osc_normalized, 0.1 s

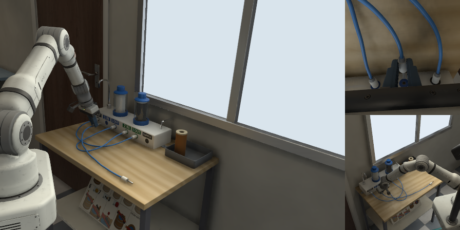R 413 603 43, 32 15 -94, -42 91 0, 14. Camera 134 -813 616, 43 84 -33, 90 -43 8

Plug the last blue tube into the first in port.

[0.036, 0.010, -0.007, 0.000, 0.000, 0.000, 0.99]
